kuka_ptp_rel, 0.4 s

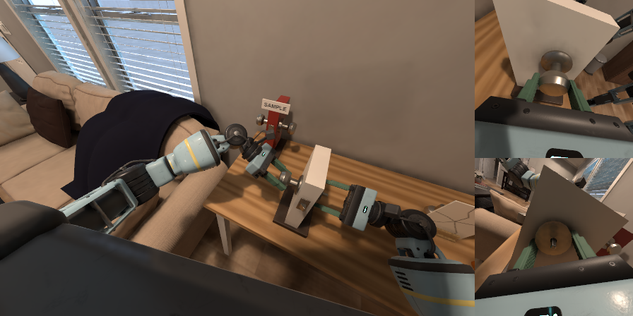R joints 25 29 -6 104 -69 65 -111, 453 -157 169, 24 97 -2, 74 -17 65, 64. L joints 74 20 -60 82 -72 67 -59, 477 -53 167, -24 -84 -48, -97 25 5, 54. Torso joints 474. Base. Camera 145 19 576, 68 17 -71, 24 -97 0

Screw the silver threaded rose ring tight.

R: PTP_REL {A1 0.88, A2 5.74, A3 -5.53, A4 0.06, A5 5.91, A6 -5.94, A7 43.93}
R: GRIP(54.3)
L: PTP_REL {A1 0.00, A2 -0.04, A3 0.00, A4 -0.13, A5 0.03, A6 0.03, A7 -0.08}
L: GRIP(44.2)
